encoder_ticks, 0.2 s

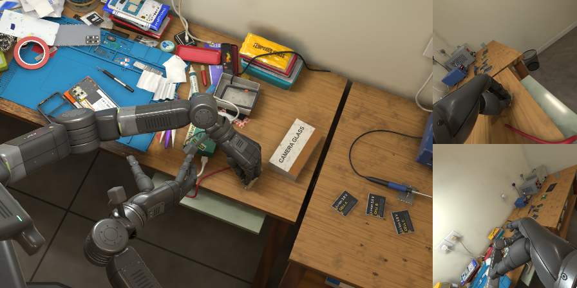R joints 118 26 -77 127 -134 75 -20, 454 85 373, 31 89 -33, 93 -36 -8, 96, tips 15 -12 123, 21 106 124, 4 106 125, -13 107 122, -28 104 102. L joints 70 22 -42 55 82 -61 -40, 688 122 14, 5 -24 -97, -60 77 -22, 0, tips 14 -45 123, 21 -55 126, 4 -50 124, -12 -46 122, -28 -49 109. Torso joints 173. Camera 253 -502 1685, 22 40 -89, 92 -40 5
3394,2349,1169,3496,521,2905,1826,96,15,-12,123,21,106,124,4,106,125,-13,107,122,-28,104,102,2839,2298,1570,2673,2979,1349,1592,0,14,-45,123,21,-55,126,4,-50,124,-12,-46,122,-28,-49,109,173

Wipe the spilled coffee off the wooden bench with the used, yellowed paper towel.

3394,2350,1169,3497,522,2905,1826,96,15,-12,123,21,106,124,4,106,125,-13,107,122,-28,104,102,2833,2298,1567,2688,2971,1354,1605,0,17,-59,117,20,-42,122,5,-47,123,-12,-47,122,-28,-49,109,173
